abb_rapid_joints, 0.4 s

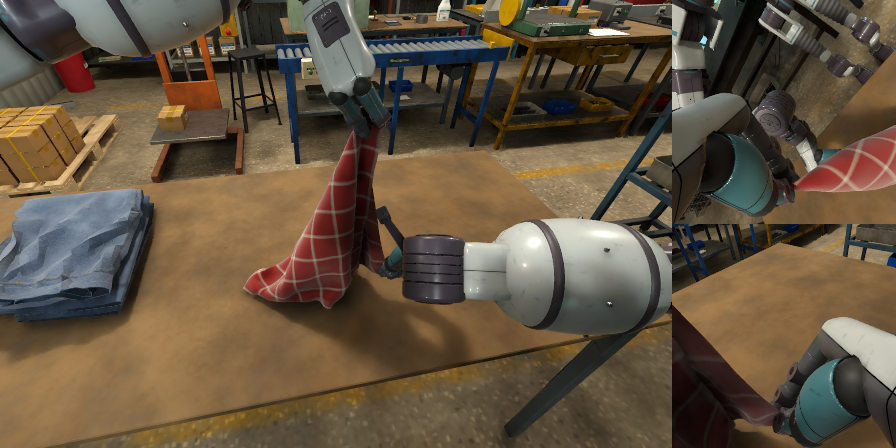R joints 87 60 -81 134 25 -91 150, 638 -215 81, 44 36 -82, 45 -88 -15, 0, tips 18 47 154, 30 58 153, 4 60 153. L joints 125 17 -78 85 127 -89 -118, 660 -154 390, 23 -47 -85, 97 3 25, 0, tips 20 -52 153, 31 -62 155, 6 -54 151. Torso joints 432. Base. Head -12 41. Camera 221 -17 593, 74 -15 -66, -20 -98 0
T_ROB_R: MoveAbsJ [87.3,60.3,-81.1,133.5,25.2,-90.6,150.5], vmax, fine, tool0;
T_ROB_R: g_MoveTo 0.0;
T_ROB_R: Set_thumb [17.8,46.6,153.5];
T_ROB_R: Set_index [30.0,57.7,153.3];
T_ROB_R: Set_middle [3.6,59.6,153.2];
T_ROB_L: MoveAbsJ [125.2,17.3,-77.9,85.2,126.8,-89.4,-117.7], vmax, fine, tool0;
T_ROB_L: g_MoveTo 0.0;
T_ROB_L: Set_thumb [19.5,-51.8,153.2];
T_ROB_L: Set_index [31.1,-61.8,154.7];
T_ROB_L: Set_middle [5.5,-53.6,150.5];
Set_torso [432.0];
Set_base [0.0,0.0,0.0];
Set_head [-11.6,41.3];

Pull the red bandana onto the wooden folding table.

T_ROB_R: MoveAbsJ [91.8,68.3,-79.5,132.6,31.4,-80.7,133.0], vmax, fine, tool0;
T_ROB_R: Set_thumb [26.6,85.9,135.3];
T_ROB_R: Set_index [27.8,35.6,141.9];
T_ROB_R: Set_middle [6.7,49.6,147.6];
T_ROB_L: MoveAbsJ [125.8,20.3,-77.1,87.4,126.7,-90.3,-118.2], vmax, fine, tool0;
T_ROB_L: g_MoveTo 0.2;
T_ROB_L: Set_thumb [26.5,-88.3,135.3];
T_ROB_L: Set_index [27.6,-35.6,142.1];
T_ROB_L: Set_middle [6.6,-48.0,147.8];
Set_torso [432.8];
Set_base [0.0,0.1,0.0];
